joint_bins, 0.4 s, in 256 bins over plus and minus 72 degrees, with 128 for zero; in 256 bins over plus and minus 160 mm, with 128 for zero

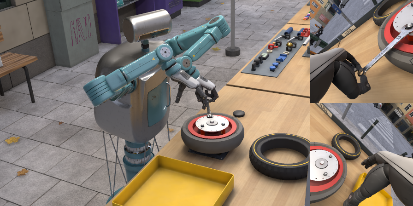R joints 150 66 -104 127 92 -84 61, 447 -262 265, 0 0 -100, 100 0 0, 96, tips 15 -12 123, 21 106 124, 4 106 125. L joints 129 10 -104 130 81 -95 141, 389 43 112, 0 0 -100, -92 -39 0, 6, tips 18 -32 107, 18 -60 108, 6 -45 63. Torso joints 221. Base. Camera 1094 -1644 1020, -45 78 -44, 88 47 -8

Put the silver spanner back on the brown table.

128 128 128 128 128 128 128 255 128 128 128 128 128 128 128 128 128 131 131 128 134 130 128 130 0 127 128 127 127 127 129 128 128 128 128 128 128 128
